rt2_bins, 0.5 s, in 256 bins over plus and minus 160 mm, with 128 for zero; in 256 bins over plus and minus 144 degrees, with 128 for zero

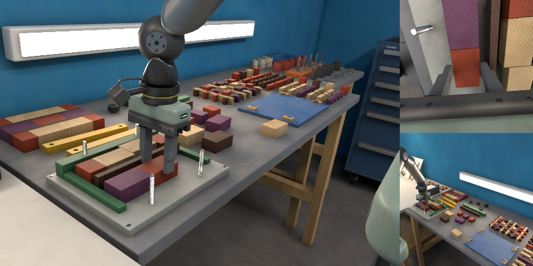R 492 263 51, 0 0 -100, 100 1 0, 47. Base. Camera 100 683 351, 54 -75 -38, -79 -60 7

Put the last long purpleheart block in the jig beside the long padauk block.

0 140 78 141 128 128 129 121 128 128 128
